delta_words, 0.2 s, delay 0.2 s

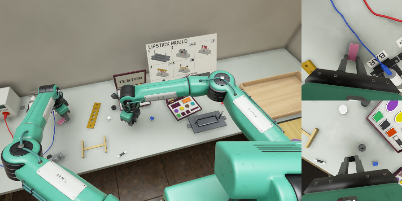R -98 818 490, -1 100 -2, 41 2 91, 21. L -471 870 551, -1 100 -1, -78 0 63, 27. Base. Camera 886, 0 80 61, 100 0 0

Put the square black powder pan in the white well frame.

R right 101 up 14 away 13 tipnear 2 cw 12 tipleft 1 close 4 L right 5 away 5 tipaway 0 open 15 B500500500
